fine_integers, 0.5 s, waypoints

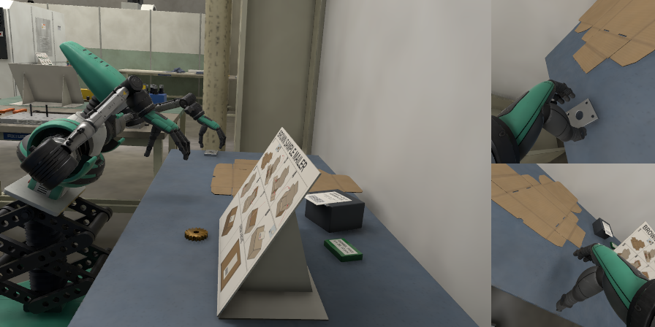R 452 -228 934, 0 0 -100, 100 0 0, 96, tips 15 -12 123, 21 106 124, 4 106 125, -13 107 122, -28 104 102. L 572 332 844, 4 1 -100, -100 8 -4, 68, tips 15 -5 124, 21 -88 125, 4 -88 126, -12 -89 122, -27 -89 109. Base. Camera 620 -1421 1232, 6 96 -26, 100 -5 6
45213,-22785,93438,-22210,-22207,21,9600,1494,-1202,12307,2112,10563,12425,394,10632,12533,-1255,10667,12163,-2814,10435,10223,57162,33232,84351,-21068,22830,-323,6820,1533,-488,12368,2090,-8807,12536,360,-8810,12552,-1246,-8880,12168,-2712,-8905,10923,0,0,0

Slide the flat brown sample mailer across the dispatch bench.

45200,-22789,93443,-22211,-22208,11,9600,1492,-1200,12307,2113,10562,12425,393,10631,12533,-1256,10666,12164,-2815,10434,10224,57193,33200,88545,-21071,22836,-320,6798,1531,-542,12428,2084,-8828,12533,365,-8873,12553,-1240,-8930,12160,-2733,-9065,10914,-4,2,0
